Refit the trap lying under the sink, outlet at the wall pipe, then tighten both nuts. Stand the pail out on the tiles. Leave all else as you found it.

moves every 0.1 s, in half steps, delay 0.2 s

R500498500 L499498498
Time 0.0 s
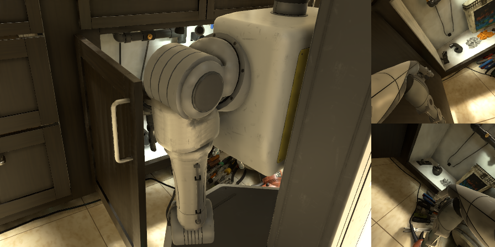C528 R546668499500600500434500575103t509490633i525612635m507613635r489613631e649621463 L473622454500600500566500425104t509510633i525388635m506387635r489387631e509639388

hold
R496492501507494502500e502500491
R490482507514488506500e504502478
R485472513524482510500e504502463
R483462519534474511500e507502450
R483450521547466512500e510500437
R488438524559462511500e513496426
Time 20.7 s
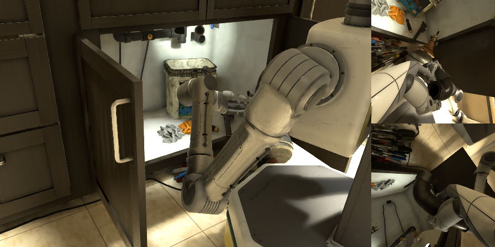C528 R564626534426481565434542438000t518543631i524565632m505552633r489557630e691631482 L557613504600500496497435424045t514479634i525419636m506418636r489426631e519641406

Rt502534482 Lt501466490 B502506577
Rt502534482 L500498500t501466490 B501506573
Rt502534482 Lt501466490 B501506567
Rt502534482 Lt501466490 B501505559
Rt502534482 Lt501466490 B501504550
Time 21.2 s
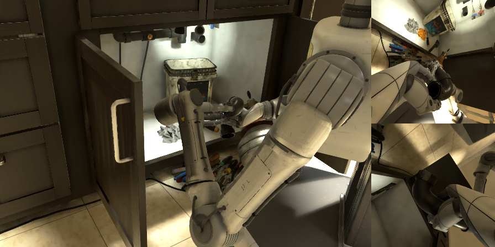C528 R536626516412481543453542423000t518543631i525564632m507552633r489557630e675631498 L537614486598500521516435425045t514479634i525419636m506418636r489426631e525641384

Rt502534482 Lt501466490 B501503540
Rt502534482 Lt501466490 B501502529
Rt502534482 Lt501466490 B500501517
Rt502534482r500496499 Lt501466490
Rt502534483 Lt501466490
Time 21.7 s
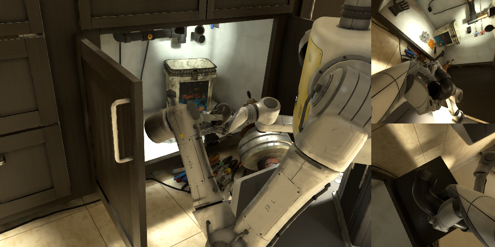C528 R520626500406481527467542415000t518543631i525564632m507552633r489557630e660631507 L527614470592500538529435429045t514479634i525419636m506418636r489426631e533641368

Rt502534483 Lt501466490
Rt502534482i498487496r500495498 Lt501466490
Rt502534482 Lt501466490
Rt501534482 Lt501466490
Rt501534483 Lt501466490
Rt501534483 Lt501466490
Rt501534482 Lt501466490
Rt501534482 Lt501466490
Rt501534482 L502498499500500500500t500471492i498521495m501511497
Rt501534482m498488493 Lt500488498i499509499m500505499
Rt501534482 Lt500501500i500499500m500500501
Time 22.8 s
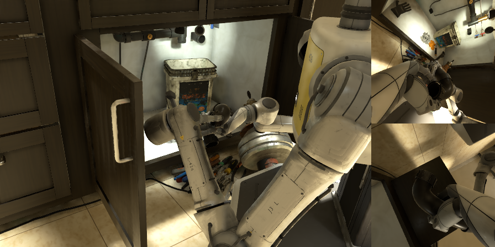C528 R520626500406481527468542415000t518543631i524564632m507552633r489557629e660631507 L527613470592500539529435430045t514479634i525419636m506418636r489426631e533641368

R500498500t501533483 Lm500499500r500499500
Rt500533483m500489495 Li500499500r500498500
Rt500533483 Lt500500499i500499500m500499500
Rt500533483 Lt500501500i500498500m500498500r500497500
Rt500533483 Lt499506500i500495500m500494500r500493500
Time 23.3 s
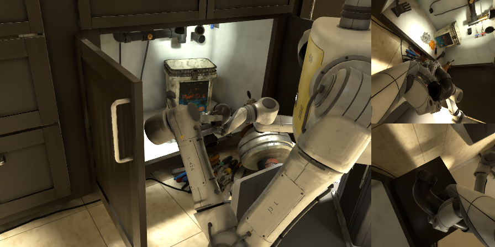C528 R520626500406481527467543416000t518543631i524564632m504551633r489556629e660631507 L527613470592500539529435430049t513482634i525417636m506416636r489424631e533641368

Rt500533483 Lt499509500i500493499m500491499r500487500
Rt500533483 Lt498509500i500491499m500490499r500485500
Rt499533483 Lr500488500
Rt499533483 Lm500497500
Rt499533483 Lm500501500
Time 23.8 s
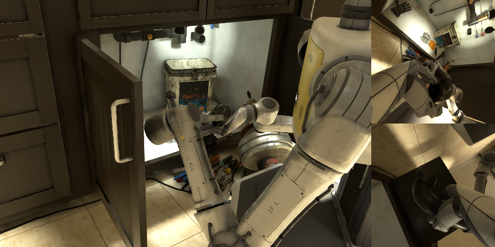C528 R520626500406481527468543416000t518543631i524564632m504551633r489555629e660631507 L527613470592500539529435430070t512492634i525407635m506404635r489407631e533641368

Rt499533483
Rt498533483m502490494
Rt498533483
Rt498533483
Rt498533483
R502498499t498533483
R511498511496502501500t497533483
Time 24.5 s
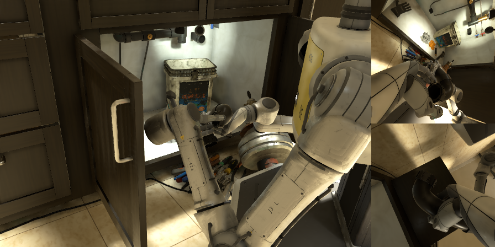C528 R520626500406481527468543416000t518543631i524564632m504550632r489555629e660631507 L527613470592500539529435430071t511493634i525406635m506405635r489405631e533641368

R526498528490502503500t497533483 L499500498
R537496552483504505500t497533483 L498504492503500503500
R543494571475508507500t497533483 L498510486506498507500
R528490592463514510500t496533483 L513522478510494514500
R507482608452518515500t496533483 L534538472516492520500
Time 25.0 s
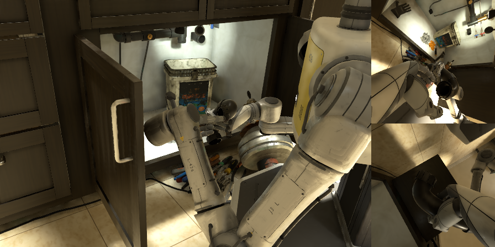C528 R527626510407481531464531412000t518543631i524564632m504550632r489555629e666628501 L527615469592501539531437429071t511493634i525406635m506405635r489405631e534642366

R493476616447520517500t496533483 L547550466522492525500
R488476615445522517500t496533483 L548554462524490527500
R486476614443522518500t496533483 L547554460525490528500
R486476614443522518500t495533483 L549554461523490529500e621510452
R487474616444522516500t495533483 L549554461523490529500
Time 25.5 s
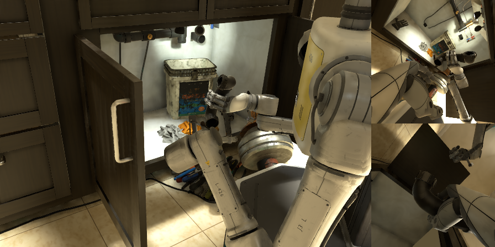C528 R527621541416488553449483416000t518543631i524564632m504550632r489555629e657635497 L537628460587513548549461422071t511493634i525406635m506405635r489405631e559647353

R487474618442520516500t495533483 L549556461525490528500
R488476620443520518500t494532483 L548556462524490527500
R488478622445522517500t494532483 L544552465522490525500
R491482623445522517500t494532483r500497499 L537542469517492522500
R492484627447520517500t494531484 L527532478513496517500
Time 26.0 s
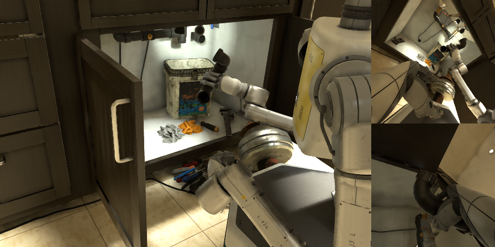C528 R525617570426505567443442442000t518544630i524563632m504550632r489554629e647640503 L548641452578522559562489422071t511493634i525406635m506405635r489405631e584646343

R494488626448518514500t494531484 L515518487508498508500
R496490628450518514500t494532484
R499494629450520514500t494532483 L501500498500500500500
R499496629452520513500t494532483m501490495
R499500629454518515500t494532483
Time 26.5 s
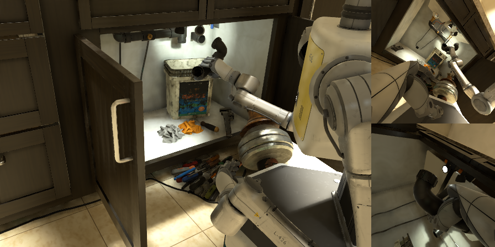C528 R524615607435530570449415490000t518544630i524563632m504550632r489554628e630642519 L552647448573524564565502424071t511493634i525406635m506405635r489405631e596642337

R500502629456516514500t494531484m501491496
R502502628458516512500t494531484i499490497m499493497
R502500628458516512500t494531484m499493496
R502500620461516511500t494531484i499489497m500491495
R503500609465514510500t494531484m500492496
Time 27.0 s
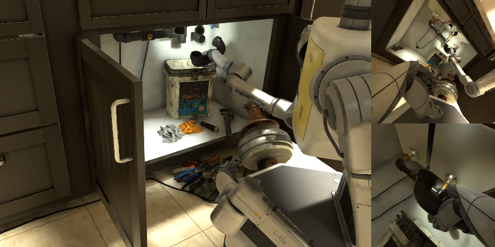C528 R524618641439549562461413531000t518544630i524563632m506551633r489554629e618636538 L552647448573524564565502424071t511493634i525406635m506405635r489405631e596642336

R503498586471512508500t494531484
R503496563479510506500t494532484m498494497
R502496537t494532484i499491497
Rt494531484
R500494500499502498500t494531484i499489496m499491495r500496498
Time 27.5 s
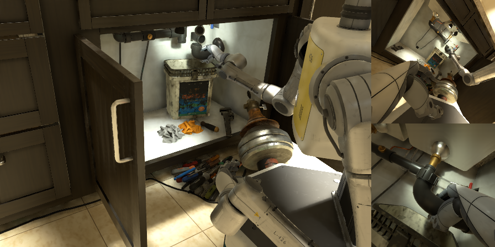C528 R525620661440558555471420553000t518544630i524562632m506551633r489555629e611628551 L552647448573524564565502424071t511493634i525406635m506405635r489405631e596642336

Rt494531484
Rt494531484m499492495
Rt494531484i499491497m498494497r500497499
Rt494531484m499493496
Rt494531484m500491495
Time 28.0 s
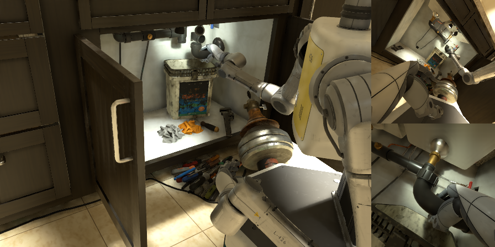C528 R525620662441559555471421554000t518545630i524562632m505550632r489554628e610628551 L552647448573524564565502424071t511493634i525406635m506405635r489405631e596642336

R499494498t494531484m500492495
Rt494531484m499493497
Rt494531484m499494497
Rt494531484
Rt494531484m499493496
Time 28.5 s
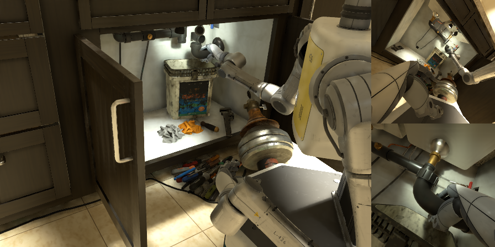C528 R525620662441559555471421554000t518545630i525562632m507551633r489554628e610628551 L552647448573524564565502424071t511493634i525406635m506405635r489405631e596642336

R500496500501500498500t494531484m498494497
R496496509501502489500t494531484
R492494517503504481500t494531484m499493496
R490494524503504472500t494531484m499491495
R488494530504506468500t494531484m499492495e490462540
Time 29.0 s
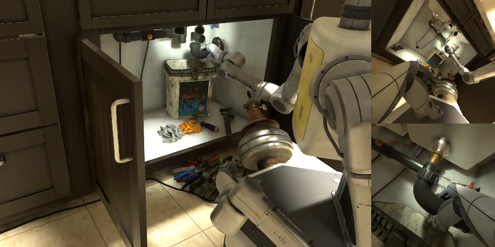C528 R524620664446562556466423553000t518545630i525562632m506551632r489554628e609626553 L552647448573524564565502424071t511493634i525406635m506405635r489405631e596642336

R484494538504506468500t494531484m498494497e479458543
R476494542505506472500t494531484i498492498e466458541
R473494543503504482500t494531484m498493497
R472494541t494531484m499492496
R476494534499500498500t494531484i499489496m499492495
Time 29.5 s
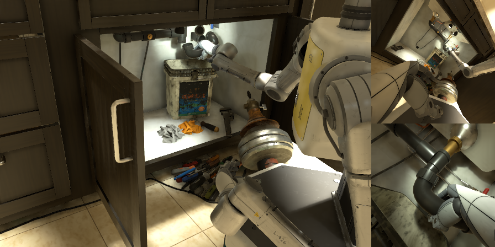C528 R519620674465572560451431553000t518545630i524563632m506551633r489554628e602616563 L552647448573524564565502424071t511493634i525406635m506405635r489405631e596642336

R481492522t494531484
R486490508t494531484i499491497m498494497
R489488499t494531484m498493497
R495488495t494531484m499493496
R495490495t494531484m499491495
